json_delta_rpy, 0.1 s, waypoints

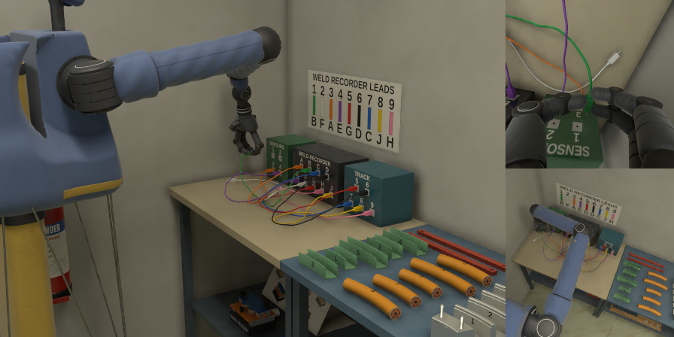R 847 186 127, 19 8 -98, -14 99 6, 5, tips 0 -16 159, 15 10 159, -15 13 160. Base. Camera -502 -1916 739, 52 81 -26, 84 -55 -2

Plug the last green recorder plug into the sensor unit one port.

{"arm": {"position": {"x": 45.0, "y": -3.8, "z": -15.0}, "rotation": {"roll": -0.1, "pitch": -0.3, "yaw": -8.2}, "grip": 0.00, "thumb": {"thumb_x": 0.0, "thumb_y": 16.9, "thumb_z": -11.1}, "index": {"index_x": 0.0, "index_y": -11.7, "index_z": -7.1}, "middle": {"middle_x": 0.0, "middle_y": -14.9, "middle_z": -8.1}}, "base": {"forward": 0.0, "left": -0.1, "turn_left": 0.0}}
